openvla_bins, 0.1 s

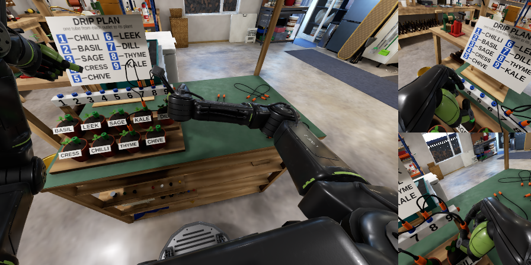R -119 -148 546, -64 -1 77, 59 -65 48, 2, tips 18 33 107, 19 56 108, 7 45 63, -10 43 56, -22 42 51. L -364 -187 392, 27 0 96, 92 28 -26, 11, tips 17 -28 106, 17 -66 108, 6 -43 74, -10 -41 66, -21 -39 60. Base. Camera 492, 0 -67 -74

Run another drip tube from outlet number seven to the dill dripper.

127 128 129 128 128 128 0 128 128 128 128 128 128 128 128 128 128 128 128 128 128 128 128 128 128 128 128 128 29 128 128 128 128 128 128 128 128 128 128 128 128 128 128 128 128 128 128
